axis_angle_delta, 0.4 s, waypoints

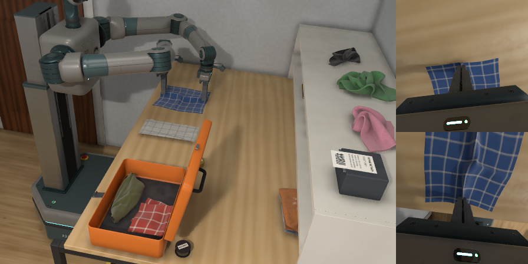R 420 228 26, 0 0 -100, -1 -100 0, 3. L 646 222 25, 0 0 -100, 0 -100 0, 3. Base. Camera 875 -1581 1068, -11 81 -57, 98 18 6

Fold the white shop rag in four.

right position: -0.2 -0.2 2.7; rotation: -0.17 0.94 0.29 0.1; gripper: 0.6
left position: 0.2 0.0 2.8; rotation: -0.43 0.77 -0.47 0.7; gripper: 0.5
base: 0.0 0.0 0.0
